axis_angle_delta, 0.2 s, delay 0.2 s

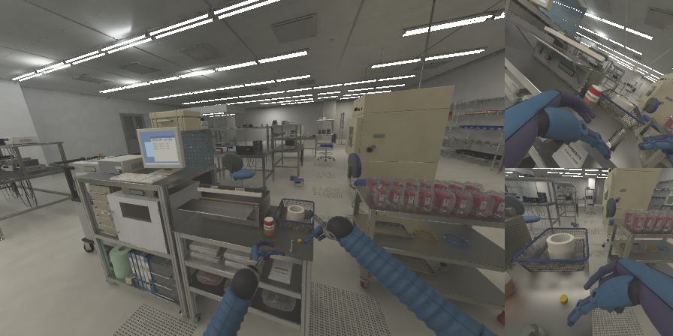R 888 42 54, 20 61 -77, 92 -38 -5, 31, tips 15 9 144, 15 73 142, 6 35 80, -9 32 70. L 766 175 57, 76 -60 -26, -63 -78 -3, 54, tips 15 -7 144, 24 -76 142, 7 -76 142, -9 -31 71. Camera 151 32 580, 91 35 -24, 34 -94 -5

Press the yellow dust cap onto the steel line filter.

right position: 0.5 0.8 -0.7; gripper: 2.3; thumb: 0.0 0.5 0.1; index: 0.0 -0.5 0.0; middle: 0.0 -0.1 0.0; ring: 0.0 0.0 0.0
left position: 1.0 -0.8 -0.3; gripper: 4.3; thumb: 0.0 -0.5 0.0; index: 0.0 0.5 0.0; middle: 0.0 0.5 0.0; ring: 0.0 0.0 0.0
